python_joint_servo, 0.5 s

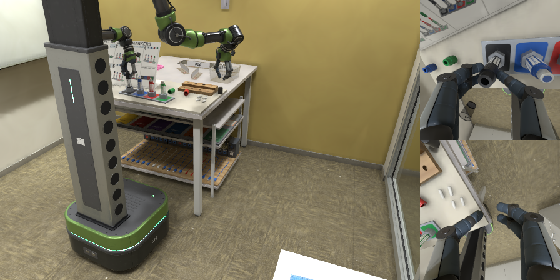R joints 33 12 79 38 -103 76, 483 -404 937, 0 0 -100, -25 -97 0, 24, tips 0 -21 145, 12 20 147, -12 20 147. L joints -4 -8 94 25 -90 82, 404 187 880, 5 24 -97, -17 -95 -25, 22, tips 0 20 145, 12 -19 147, -12 -20 146. Torso joints 808. Base. Camera -1124 -1146 1437, 80 40 -45, 46 -89 2
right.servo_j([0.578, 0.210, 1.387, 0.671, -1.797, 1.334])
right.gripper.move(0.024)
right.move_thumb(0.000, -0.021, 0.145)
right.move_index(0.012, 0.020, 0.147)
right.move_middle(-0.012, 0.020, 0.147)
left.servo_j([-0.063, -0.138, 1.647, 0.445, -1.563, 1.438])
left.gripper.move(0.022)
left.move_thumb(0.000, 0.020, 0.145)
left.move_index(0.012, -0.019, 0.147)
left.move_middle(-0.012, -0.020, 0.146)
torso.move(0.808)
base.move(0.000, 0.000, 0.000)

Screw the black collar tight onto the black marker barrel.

right.move_index(0.012, 0.020, 0.146)
left.servo_j([-0.088, -0.110, 1.617, 0.124, -1.940, 0.287])
left.gripper.move(0.007)
left.move_thumb(0.000, 0.010, 0.142)
left.move_index(0.012, -0.011, 0.144)
left.move_middle(-0.012, -0.012, 0.144)
